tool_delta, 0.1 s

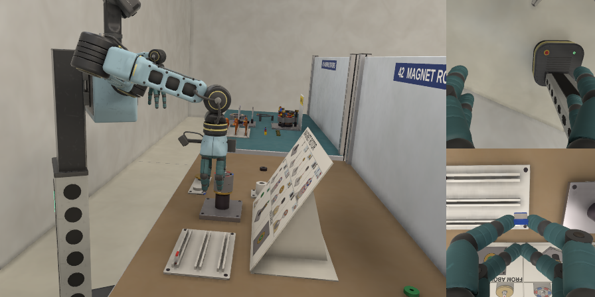R -11 323 945, 0 100 -1, 9 1 100, 10, tips 19 -13 130, 19 13 131, -19 6 128, -19 -5 128. L -303 238 1846, 0 100 0, 42 0 -91, 112, tips 19 66 131, 19 -66 131, -19 -66 131, -19 66 131. Base. Camera 1314, 1 23 97, 100 -5 0

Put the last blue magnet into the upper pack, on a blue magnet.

R481560464499500500490t500514493i500478489m500486493r500514493 L500500500500500500500 B500500500
